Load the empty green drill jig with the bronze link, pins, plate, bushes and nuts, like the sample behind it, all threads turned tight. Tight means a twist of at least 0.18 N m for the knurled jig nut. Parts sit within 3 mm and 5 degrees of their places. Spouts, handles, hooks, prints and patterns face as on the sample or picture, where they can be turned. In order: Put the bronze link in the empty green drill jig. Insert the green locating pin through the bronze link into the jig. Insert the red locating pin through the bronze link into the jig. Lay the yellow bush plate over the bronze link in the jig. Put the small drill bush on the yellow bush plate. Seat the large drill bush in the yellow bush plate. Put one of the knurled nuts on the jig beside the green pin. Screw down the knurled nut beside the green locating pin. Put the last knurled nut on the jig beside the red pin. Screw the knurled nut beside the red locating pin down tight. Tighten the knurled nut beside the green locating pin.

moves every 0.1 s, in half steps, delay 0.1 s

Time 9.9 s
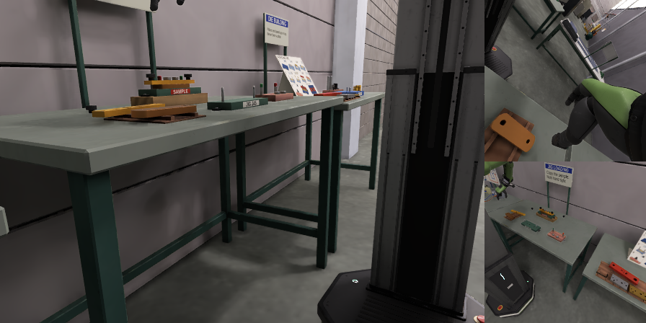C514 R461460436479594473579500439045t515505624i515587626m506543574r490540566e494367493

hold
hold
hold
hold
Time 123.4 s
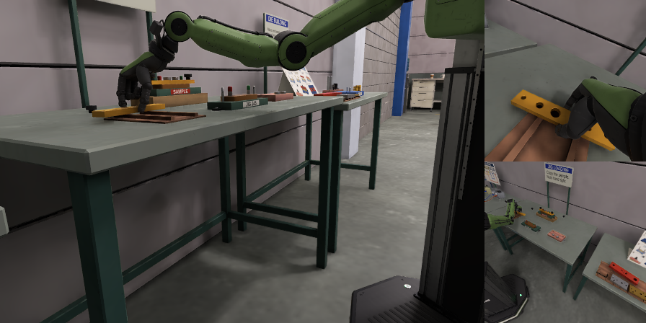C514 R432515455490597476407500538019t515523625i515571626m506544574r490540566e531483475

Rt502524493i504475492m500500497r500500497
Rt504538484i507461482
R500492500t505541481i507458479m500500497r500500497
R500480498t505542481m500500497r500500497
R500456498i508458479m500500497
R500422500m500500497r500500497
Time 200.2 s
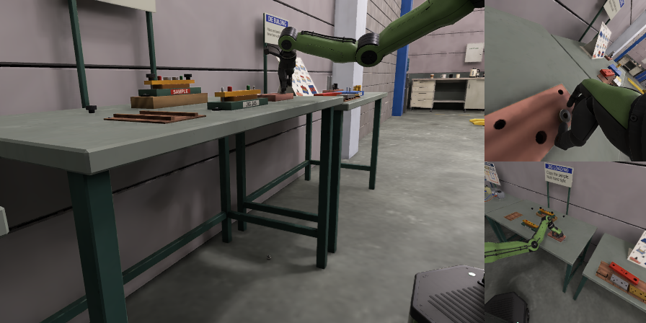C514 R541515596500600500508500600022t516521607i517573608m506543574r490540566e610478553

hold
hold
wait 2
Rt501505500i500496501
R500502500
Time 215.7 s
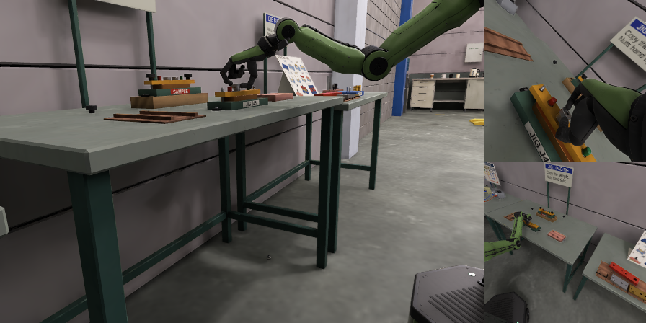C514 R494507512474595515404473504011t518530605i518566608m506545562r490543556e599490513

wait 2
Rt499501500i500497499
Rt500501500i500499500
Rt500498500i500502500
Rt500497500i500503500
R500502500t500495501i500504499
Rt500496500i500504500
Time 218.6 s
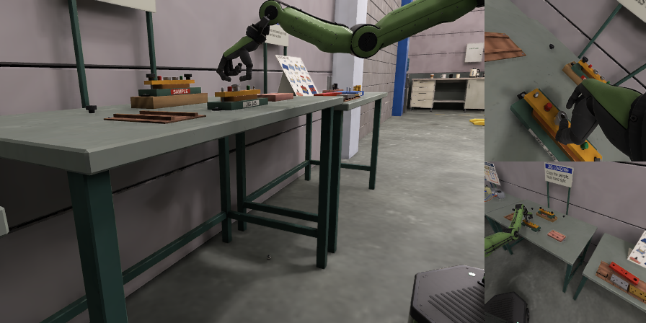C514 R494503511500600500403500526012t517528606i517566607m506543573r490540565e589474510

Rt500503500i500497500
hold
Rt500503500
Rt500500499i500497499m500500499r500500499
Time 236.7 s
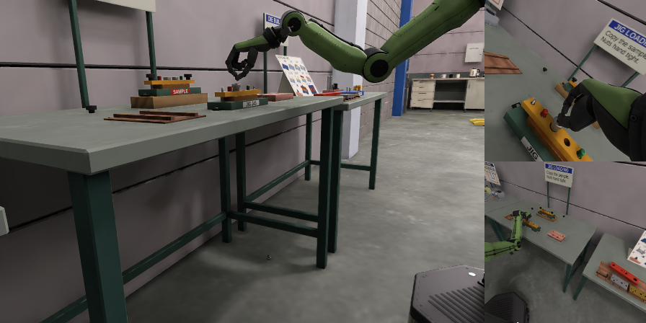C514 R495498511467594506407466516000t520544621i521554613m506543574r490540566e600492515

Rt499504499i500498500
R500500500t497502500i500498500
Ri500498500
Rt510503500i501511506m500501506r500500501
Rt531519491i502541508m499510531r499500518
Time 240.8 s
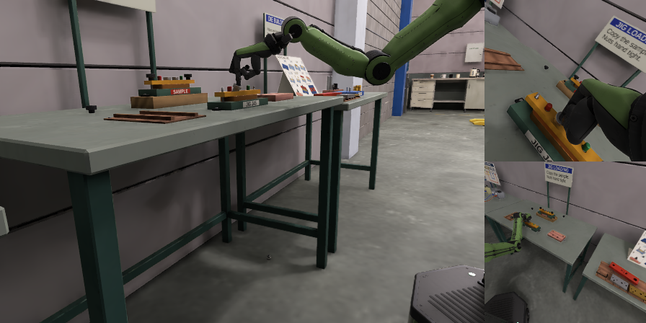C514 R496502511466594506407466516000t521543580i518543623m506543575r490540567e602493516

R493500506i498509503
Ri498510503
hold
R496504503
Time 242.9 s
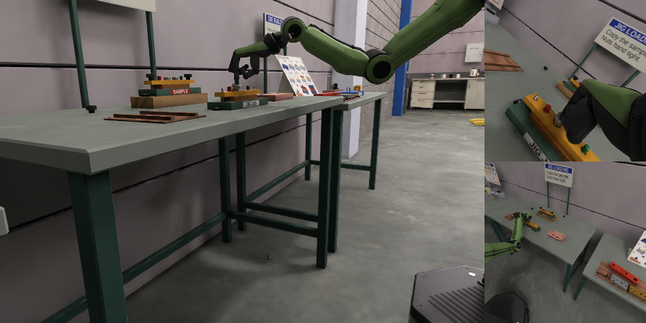C514 R495502511465594506408465516000t521544580i518546624m506543575r490540567e602493516

R493530506
R493534507i497518504
R493538507
R493544507i497518504
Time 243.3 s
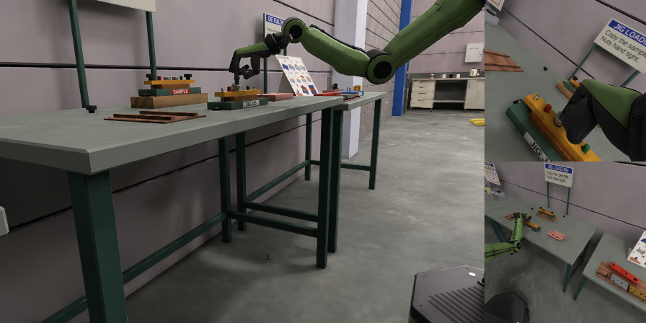C514 R495502511464593506408464516000t521544580i517547624m506543575r490540567e602493516

R493548507i497518504
R491550508501500494500i497518504
R491554508
R490556510i497516503
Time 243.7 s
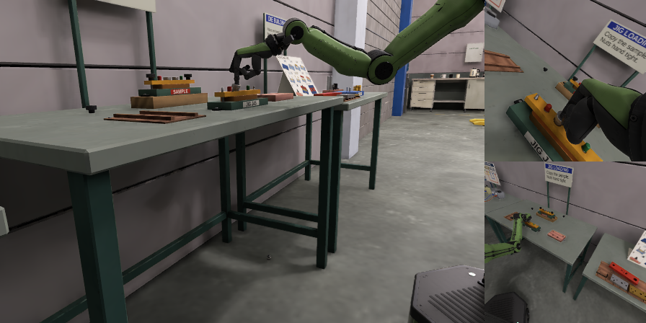C514 R496502511463593506409463516000t521544580i517548625m506543575r490540567e602494516

R490556510
Ri497515503
Ri497516504
hold
Ri497514504
Ri497513504
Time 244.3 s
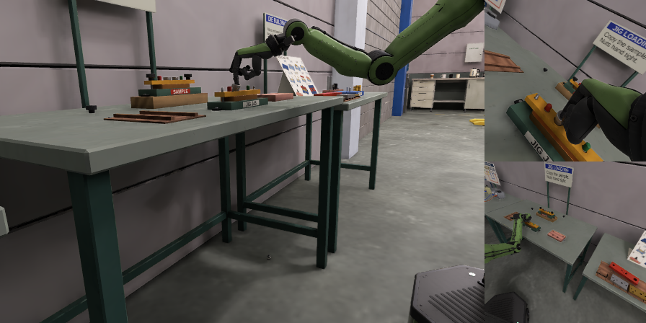C514 R496502511462593506409462515000t521544580i517549624m506543575r490540567e603494516

Ri498511503
Ri498510503
Ri498509502
R492556510i498509503
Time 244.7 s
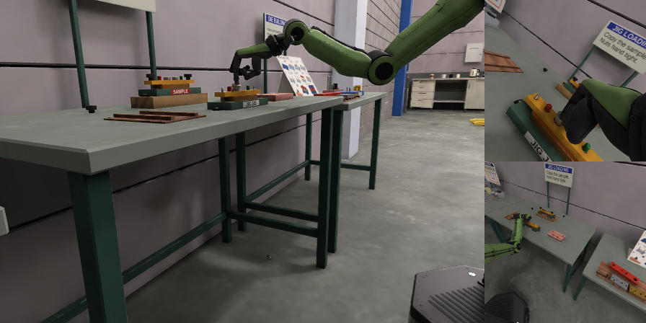C514 R496502511462593506409462515000t521544580i517547624m506543575r490540567e603494516

R494556509i498508502
R496556509
R496556509i498507502
R496556509i499506502
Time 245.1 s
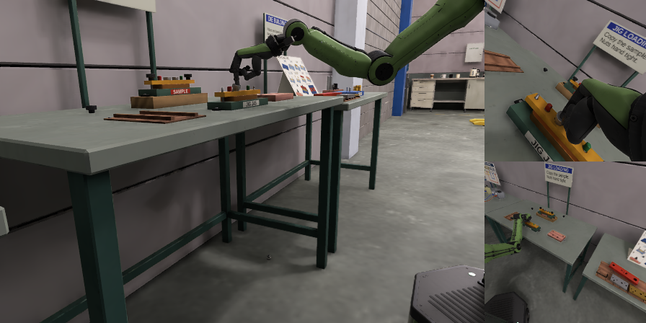C514 R496503511462593506409462515000t521544580i517547623m506543575r490540567e603495516

R496556511
R496556511i499504502
hold
R496554511i499502501
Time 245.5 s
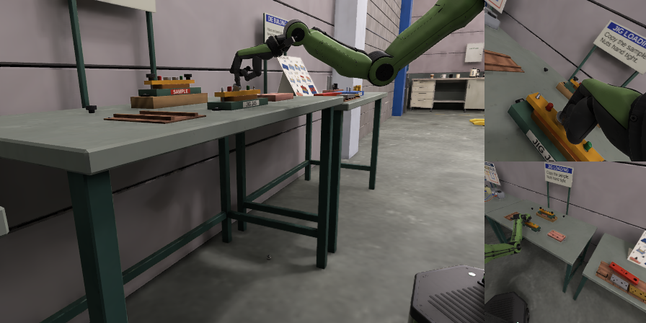C514 R496504510463593506409463515000t521544580i518543623m506543575r490540567e603495516

Ri499502501
Ri499503501
hold
Ri499503501
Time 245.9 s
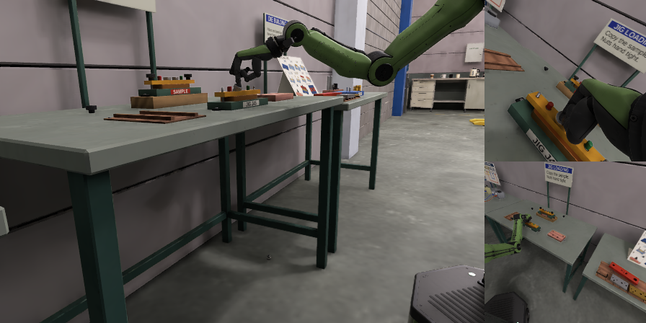C514 R496504511463593505408463516000t521544580i518542622m506543575r490540567e603495516

hold
Ri499502501
hold
Ri500501501
R500542508
R499534506
R499522504
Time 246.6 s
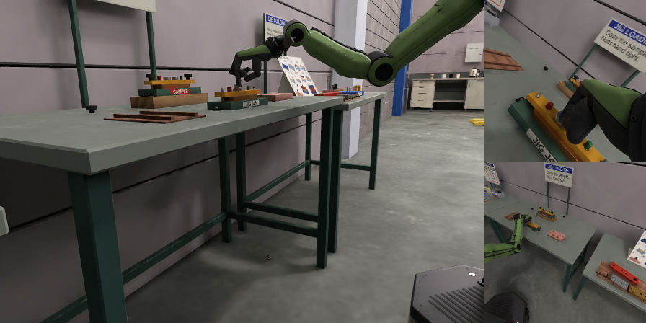C514 R496504511464593505408463516000t521544580i518542622m506543575r490540567e603495516

R500512502
R498506502
R496500503i499502501
R496496503
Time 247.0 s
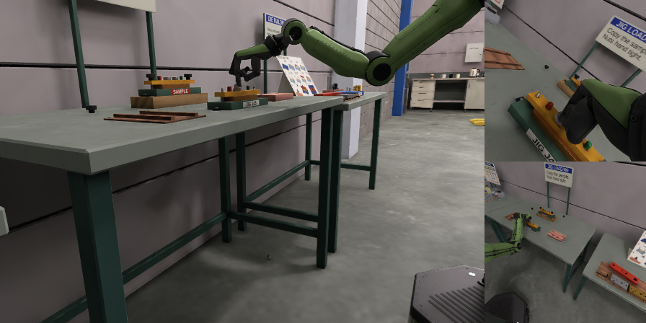C514 R496504511466594506407466516000t521544580i519541622m506543575r490540567e603494516

R495494503
R493492506
R491490506500500502500i499505502
R491492506i499506502
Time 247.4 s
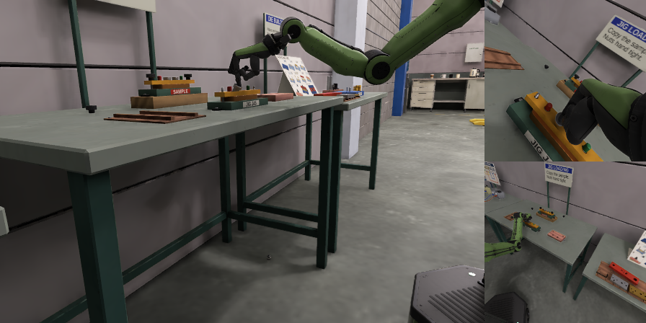C514 R495502511466594506407466516000t521543581i518541622m506543575r490540567e602493516

R493498506i499506502
Ri499506502
R495500503i498507502
Ri498508502
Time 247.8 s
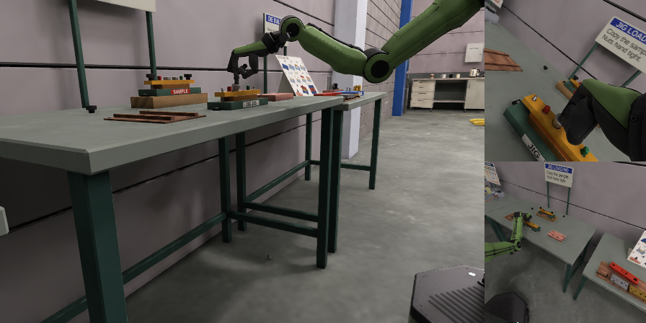C514 R494502512466594506407466516000t521543581i518543623m506543575r490540567e601492515

Ri498508502
Ri498508502
Ri498509502
R498502502i498509503
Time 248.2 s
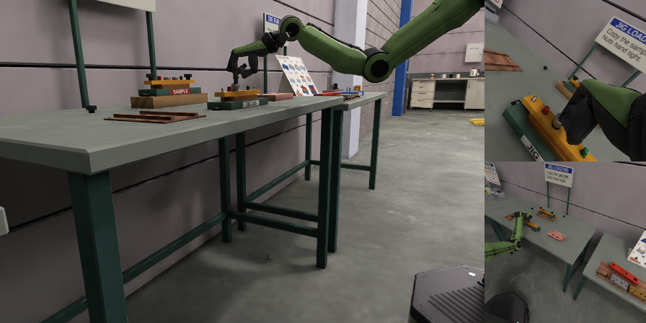C514 R494501512466594506407466516000t521543581i518544623m506543575r490540567e601492515

Ri498510503
R498500500i498511503
R500498500i497512503
R498494500i497512503
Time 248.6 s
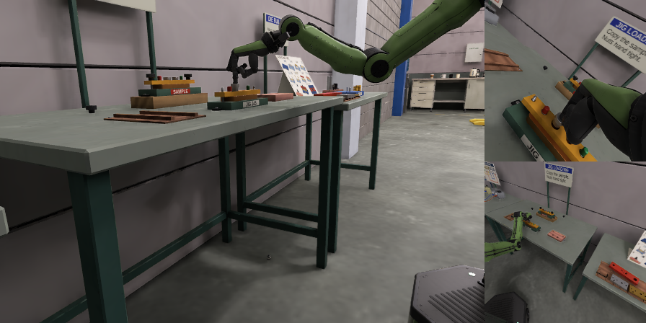C514 R494501512466594506407466516000t521544580i517546624m506543575r490540567e601492515

R498492500i498510502
R500490500
R502490500i500499500
Ri501495499
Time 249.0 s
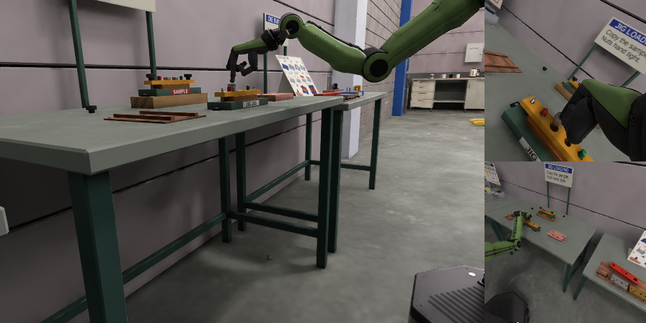C514 R494500512466594506407466516000t521544580i516554626m506543575r490540567e600491515

R500496500i501495499
Ri501496499
hold
hold
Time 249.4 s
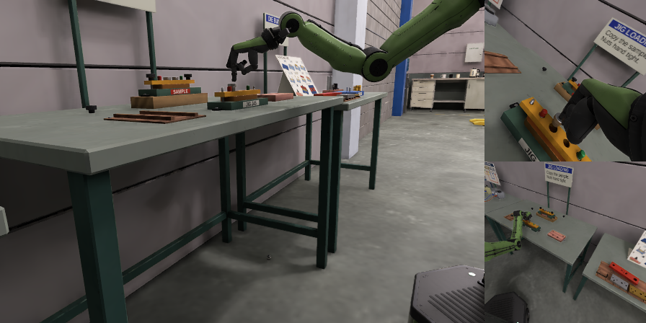C514 R494499512466594506407466516000t521544580i517548625m506543575r490540567e600491515

R496494501498504492500
R492488502496506482500
R486488501494508469500
R482494502492508461500
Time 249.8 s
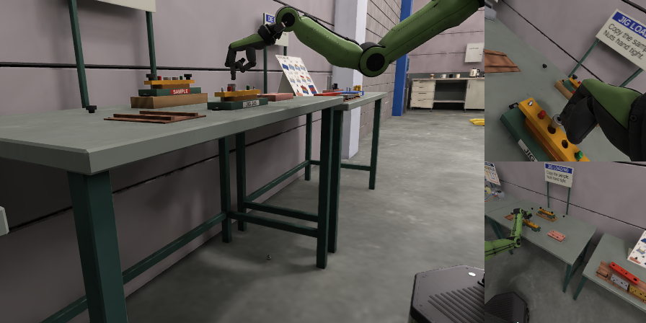C514 R493498512475597505405475520000t521544580i517548625m506543575r490540567e597488514

R484496501492506463500
R490498502494502473500
R496498503497500484500
R500500502
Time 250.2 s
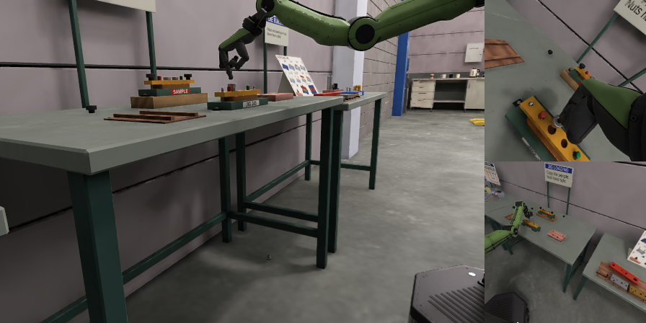C514 R491497512499600500403499523000t521544580i517548625m506543575r490540567e587470509

hold
hold
Rt500500502i499503501
Rt500500515i498517504
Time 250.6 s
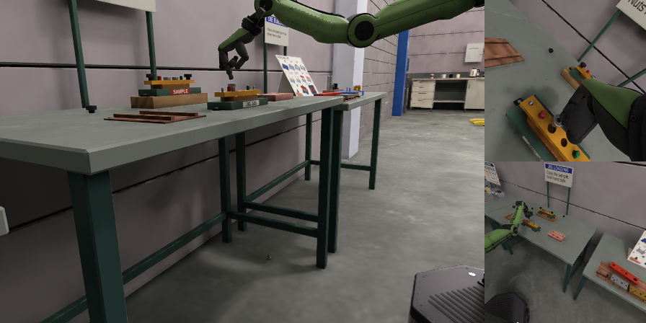C514 R491497512500600500403500523000t521544581i517549625m506543575r490540567e586468509

Rt497484537i497535504
Rt495455541i499544501
Rt495446526i500539496
Ri501522496
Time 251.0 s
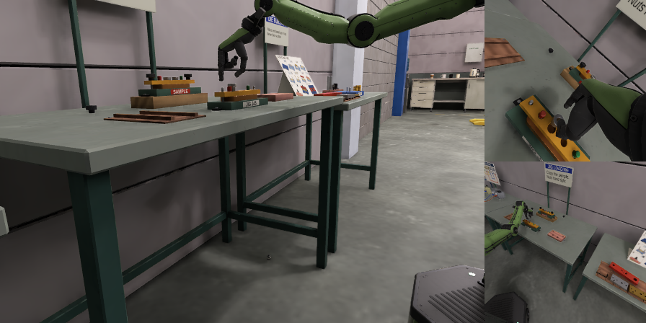C514 R491497512500600500403500523033t517518623i515587628m506543575r490540567e586468509

Rt499483498i500513497
Rt500494498
Rt500497499
hold
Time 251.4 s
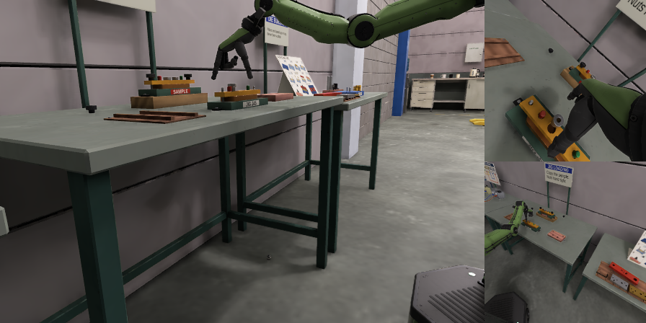C514 R491497512500600500403500523071t515488623i515604624m506543575r490540567e586468509

hold
R500502500t500509501i500496501
R500506500t500517501i500488501
R500510498t500516501i500488501
R502512498t500513500i500492499
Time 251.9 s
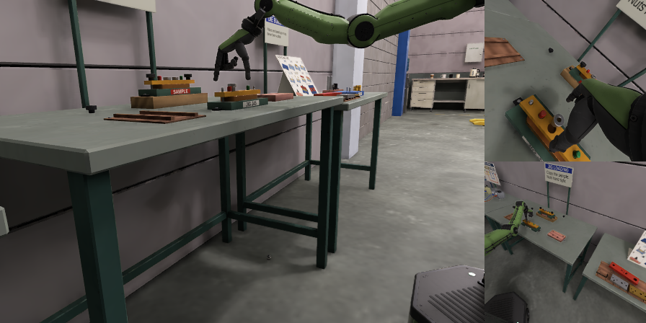C514 R491498512500600500403500523055t516500624i515595626m506543575r490540567e586468509

R502516500500502500500t500514500i500491499
R500516500t500514500i500489500
R500514500t500513500i500488500
R500512500t500504500i500488500
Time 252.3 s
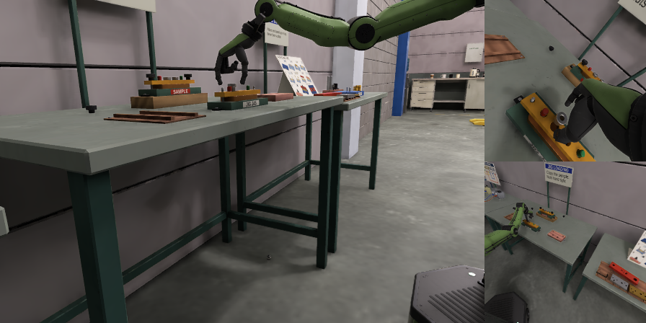C514 R491501512500600500403500524032t515516624i515582625m506543575r490540567e587469509

R500510500t500501500i500495500
R500508500t500501500i500495500
Rt500502500
Rt500501500
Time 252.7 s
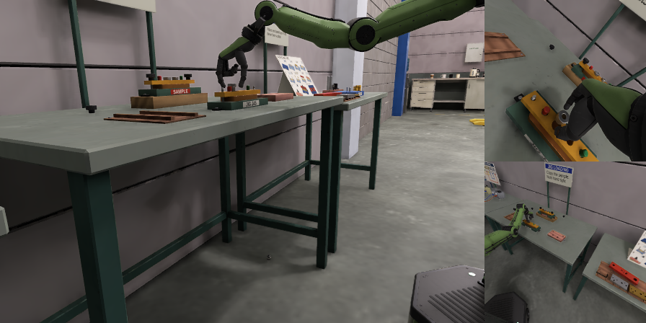C514 R491503512500600500403500524024t515519624i515574625m506543575r490540567e587470509

Rt500506499i500493499m500500498r500501498
Rt500501500i500498500m500500499r500501499
Rt500506499i500494499m500500499r500500499
Rt500499500i500503500m500500501r500500501
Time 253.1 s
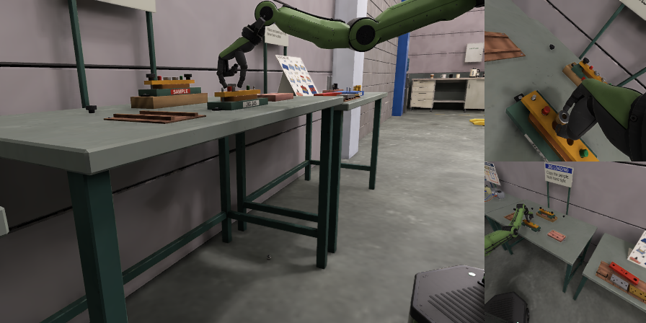C514 R491503512500600500403500524016t515524624i516568625m506543573r490540565e587470509

Rt500502500i500497500
Rt499502501
hold
Rt500504500i500496500
Rt500505500
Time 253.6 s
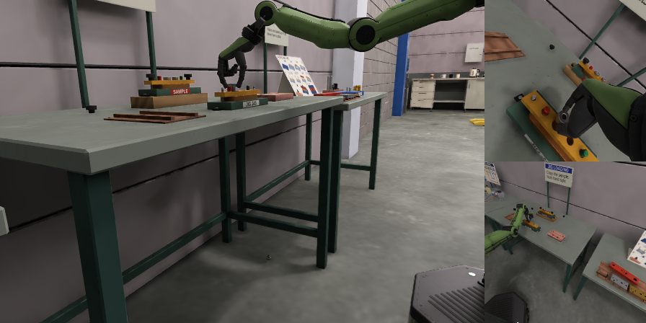C514 R491503512500600500403500524014t515526625i516566625m506543574r490540566e587470509

Rt500505500i499499500
Rt500505499i500496499r500500499
Rt501509497i501490497m500500497r500500497
Rt501513496i502485496
Ri502486496m500500497r500500497
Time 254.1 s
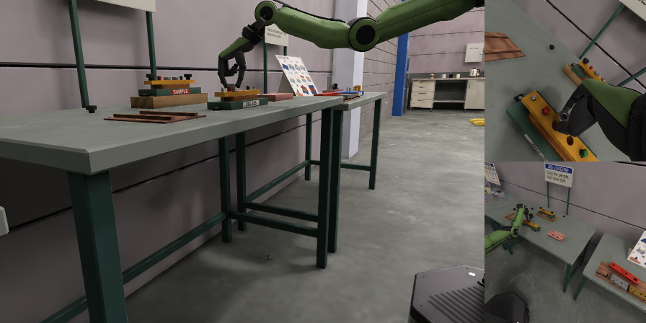C514 R491503512500600500403500524011t515529624i515566625m507543573r490541565e587470509

Rt501514496i502486496m500500497r500500497
Rm500500497
Rm500500497r500500497
R502500498
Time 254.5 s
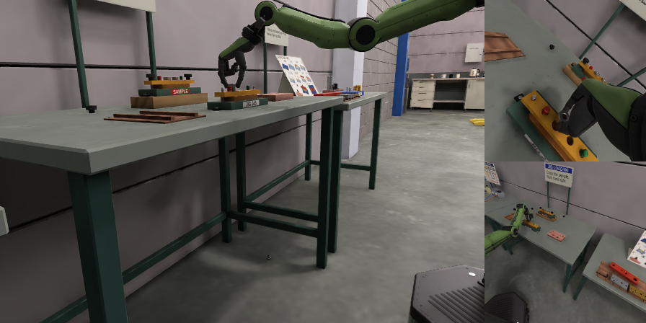C514 R491503512500600500403500524010t515529624i515564625m507544569r490541561e587470509

R504496497m500500497r500501497
R505494497
R509494496
R513496495500502500500m500501497r500501498
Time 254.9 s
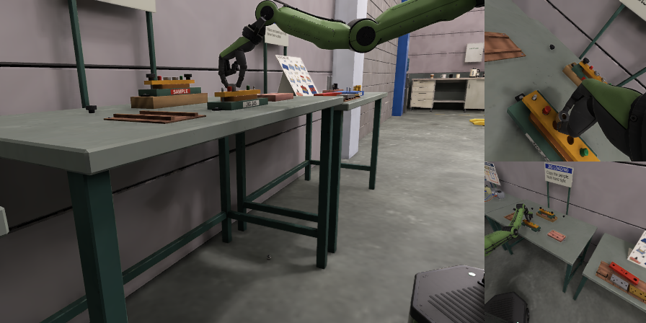C514 R492503512500600500403500524010t515529624i515565625m507544566r490541558e588472509

R513498495
R509502496
R505504497
hold
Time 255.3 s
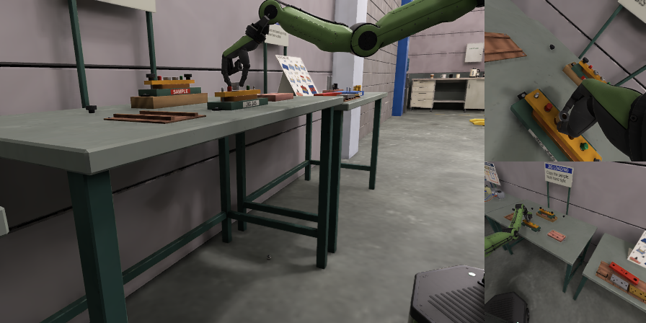C514 R494503511500600500403500525011t515529624i515565625m507545563r490542556e589474509

hold
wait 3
R500500500
R500502500
R500504500
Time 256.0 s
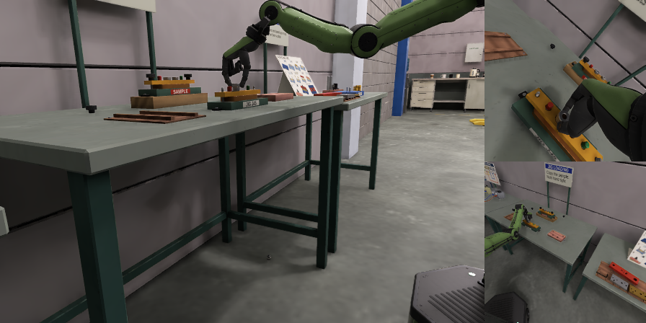C514 R494503511500600500403500525011t515529624i515565625m507545563r490542556e589475509

R500506500
R500508500
R500508500
R500510500
hold
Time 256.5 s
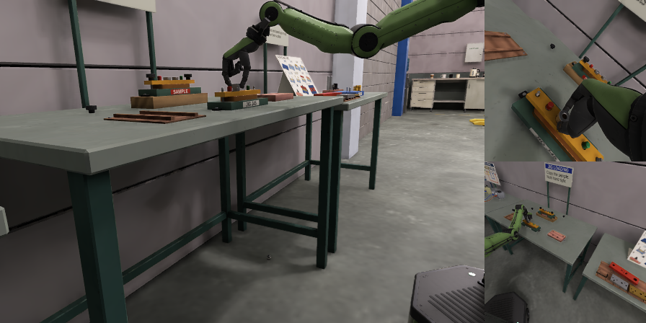C514 R494504511500600500403500525011t515529624i515564625m507545563r490542556e589475509

R500510500
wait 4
R500506500t500507498i501493498
R500502500t500499500i500499500
Rt500498500i500501500
R500500500t500497500i500503500
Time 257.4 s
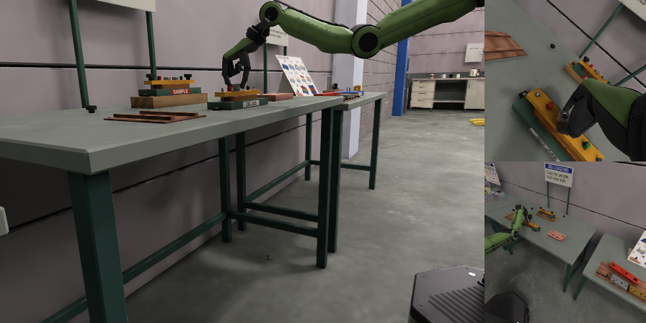C514 R494504511500600500403500525012t515528624i515565625m507545563r490542556e589475509

R500496500t500497500i500504500
R500490500t500497500
R500482500m500499504r500499503
R500478500i500501500m500499507r500499505
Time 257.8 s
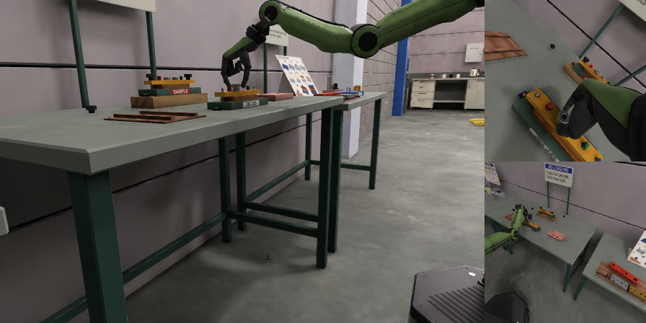C514 R494503511500600500403500525018t514524624i515569625m507544563r490542556e589474509

R500482500i500501500m500498507r500499506
R502488500m499500506r500499506
Rt501499500m499501504r500499505
R500498500m500500502
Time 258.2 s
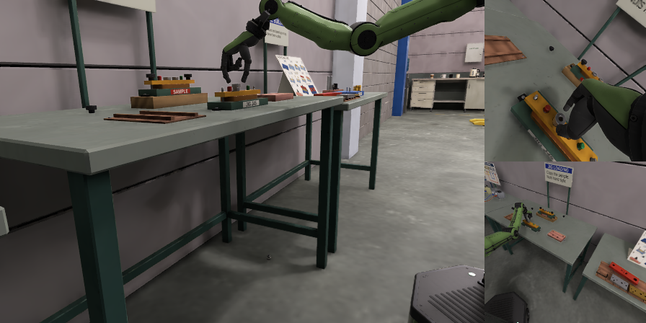C514 R495499511500600500403500525018t515524624i515571625m506543572r490540564e588473509

Rm500500502
hold
Rt500504500i500496500
Ri500495500m500501501
Rt500504500i500495500
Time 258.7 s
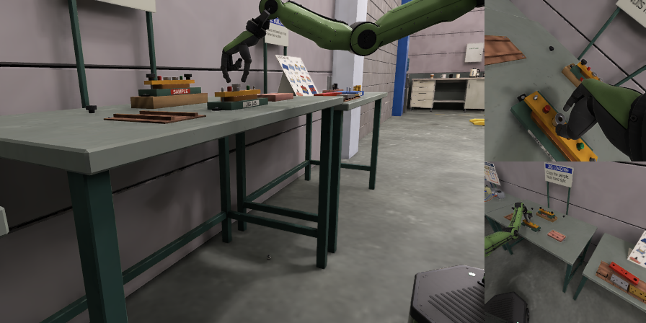C514 R494499511500600500403500525016t515525624i515569625m506543574r490540566e588473509

Rt500503500i500495500
Rt499503500i500495500
Rt499503500i500495500
Rt500503500i501494500
